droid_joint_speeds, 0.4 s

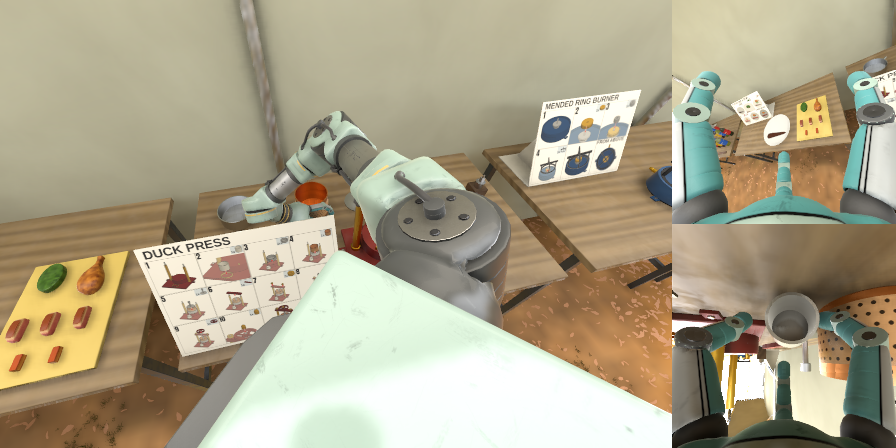R joints 68 46 -116 79 -149 110 -109, 375 -498 46, -36 -61 -70, 56 -75 36, 80, tips 0 -48 146, 42 24 146, -41 24 147. L joints 80 65 -20 140 -125 95 -81, 421 227 642, 83 -48 -29, -52 -84 -11, 142, tips 0 82 147, 71 -41 147, -71 -41 147. Torso joints 496. Base. Head -59 52. Camera 64 -65 725, 31 -53 -79, -86 -51 0

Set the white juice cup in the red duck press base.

[0.00, 0.00, 0.00, 0.00, 0.00, 0.00, 0.00, 0.61, 0.000, 0.031, 0.000, -0.028, -0.015, 0.000, 0.025, -0.015, 0.000, 0.00, 0.00, 0.00, 0.00, 0.00, 0.00, 0.00, 0.00, 0.000, 0.000, 0.000, 0.000, 0.000, 0.000, 0.000, 0.000, 0.000, 0.000, 0.000, 0.000, 0.000, 0.00, 0.00]
